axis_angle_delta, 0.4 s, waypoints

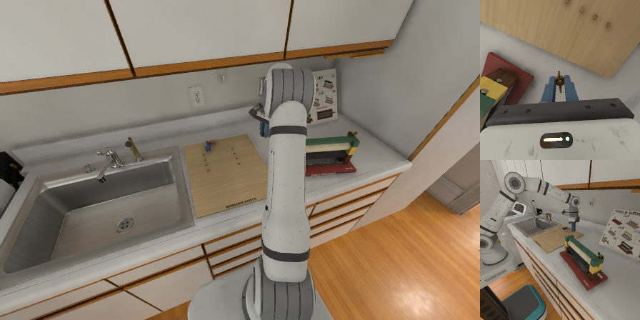R 629 -261 122, 0 0 -100, 91 42 0, 16. Base. Camera 0 119 649, 67 -27 -69, -38 -93 0

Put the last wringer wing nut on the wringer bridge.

position: -10.9 -8.2 6.9; rotation: -0.06 0.38 -0.92 0.3; gripper: 0.0
